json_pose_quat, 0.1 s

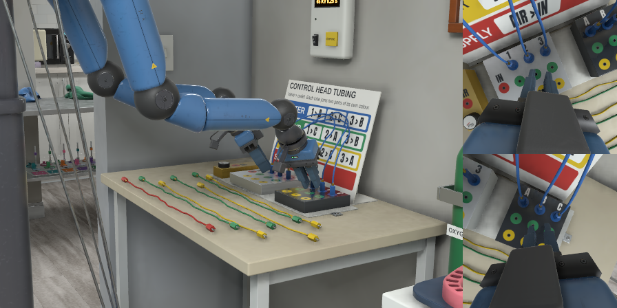R 610 -198 69, 53 15 -83, 52 -83 18, 20. L 607 17 70, 50 -21 -84, -53 -84 -11, 20. Base. Camera -380 -1514 466, 49 85 -20, 87 -50 1
{"right": {"position": [0.610, -0.198, 0.069], "rotation": [0.007, 0.913, 0.289, 0.288], "gripper": 0.020}, "left": {"position": [0.607, 0.017, 0.070], "rotation": [0.028, 0.916, -0.282, 0.283], "gripper": 0.020}, "base": [0.000, 0.000, 0.000]}

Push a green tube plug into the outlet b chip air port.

{"right": {"position": [0.602, -0.202, 0.074], "rotation": [0.038, 0.909, 0.341, 0.235]}, "left": {"position": [0.596, 0.035, 0.074], "rotation": [-0.005, 0.913, -0.338, 0.231]}}
